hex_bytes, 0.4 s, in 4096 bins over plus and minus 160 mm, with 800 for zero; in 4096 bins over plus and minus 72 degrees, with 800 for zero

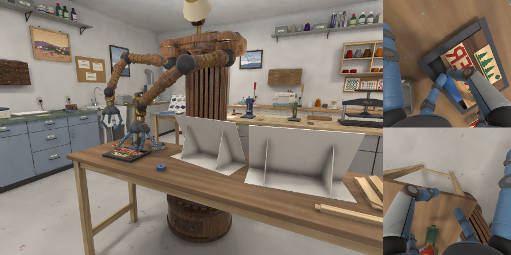R -648 329 1590, 0 100 0, 86 0 52, 58, tips 0 -39 179, 147 0 157, 0 39 179, -146 0 157. L -341 398 1231, -5 98 -19, -24 -20 -95, 2, tips 0 11 178, 143 0 160, 3 -11 178, -143 0 160. Base. Camera 1236, 0 20 98, 100 0 0

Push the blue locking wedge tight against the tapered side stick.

800800800800800800B3C8008008008008008008008008008008008007FE8007F97FB8127B0F258008118088028007F47D67E680A800800800800800800
